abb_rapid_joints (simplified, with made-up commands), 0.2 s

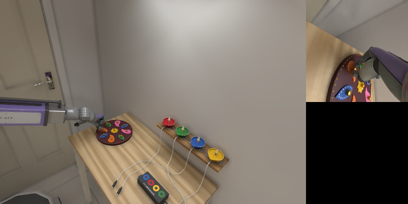R joints 13 72 57 37 -44 -99, 666 -67 35, 33 -26 -91, 55 83 -4, 0, tips 15 37 122, 16 61 122, 7 33 73, -8 29 67, -17 31 59. Torso joints 690. Base. Camera 293 -934 825, 59 61 -53, 75 -66 8
MoveAbsJ [12.9,72.4,57.3,37.0,-44.1,-99.0], v10, fine, tool0;
g_MoveTo 0.0;
Set_thumb [15.1,37.2,122.4];
Set_index [16.4,60.8,122.0];
Set_middle [6.8,32.7,73.3];
Set_ring [-7.8,29.3,66.5];
Set_little [-16.8,30.8,58.9];
Set_torso [689.9];
Set_base [0.0,0.0,0.0];

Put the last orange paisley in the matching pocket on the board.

MoveAbsJ [13.0,72.3,58.1,37.1,-44.1,-99.1], v20, fine, tool0;
Set_thumb [16.1,37.2,122.4];
Set_index [16.4,59.8,122.0];
Set_middle [6.8,32.7,73.5];
Set_ring [-7.8,29.3,65.5];
Set_little [-16.8,30.8,58.0];
